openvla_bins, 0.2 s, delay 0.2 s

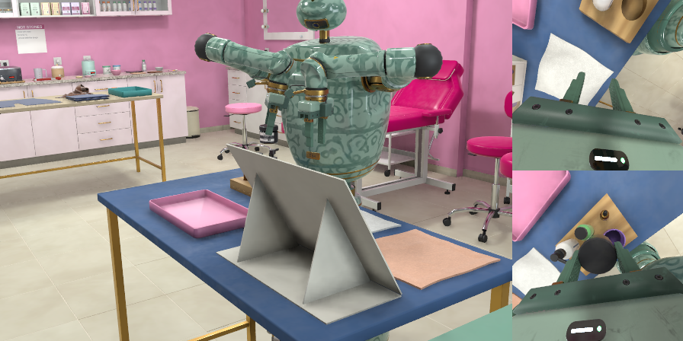R 39 -133 1844, -20 95 22, -7 -24 97, 59. L 172 -86 1656, 1 96 27, 67 -21 71, 45. Base. Camera 527, -3 -97 -24

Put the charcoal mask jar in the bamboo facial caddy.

141 165 123 128 128 128 113 128 128 128 128 128 128 105 128 128 128
